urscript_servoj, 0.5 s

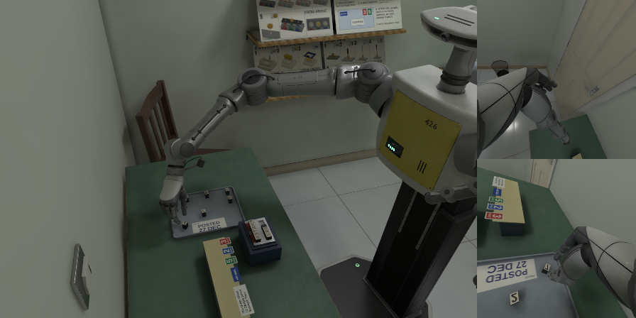R joints 70 52 -86 63 128 -40 -37, 747 -297 59, -14 14 -98, 72 70 0, 13, tips 15 30 134, 16 71 136, 7 47 80, -11 43 71. L joints 17 126 15 113 -83 77 -45, 501 378 583, 68 -32 -66, -19 -94 27, 104, tips 9 10 133, 25 -112 135, 6 -113 135, -11 -113 131. Torso joints 764. Base. Camera 888 542 939, -31 -73 -61, -92 39 0
servoj([1.2185, 0.9107, -1.5087, 1.1040, 2.2418, -0.6910, -0.6527]) # right
rq_move(224) # right
set_thumb([0.015, 0.030, 0.134]) # right
set_index([0.016, 0.071, 0.136]) # right
set_middle([0.007, 0.047, 0.080]) # right
set_ring([-0.011, 0.043, 0.071]) # right
servoj([0.2938, 2.1966, 0.2669, 1.9762, -1.4479, 1.3383, -0.7920]) # left
rq_move(0) # left
set_thumb([0.009, 0.010, 0.133]) # left
set_index([0.025, -0.112, 0.135]) # left
set_middle([0.006, -0.113, 0.135]) # left
set_ring([-0.011, -0.113, 0.131]) # left
set_torso([0.764])
set_base([0.000, 0.000, 0.0000])

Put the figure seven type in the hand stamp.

servoj([1.1782, 0.8842, -1.4967, 1.0961, 2.2237, -0.6647, -0.6691]) # right
rq_move(223) # right
set_thumb([0.015, 0.029, 0.134]) # right
set_index([0.016, 0.071, 0.135]) # right
set_middle([0.006, 0.047, 0.080]) # right
servoj([0.2949, 2.1959, 0.2666, 1.9766, -1.4482, 1.3391, -0.7919]) # left
set_base([0.000, 0.000, 0.0001])
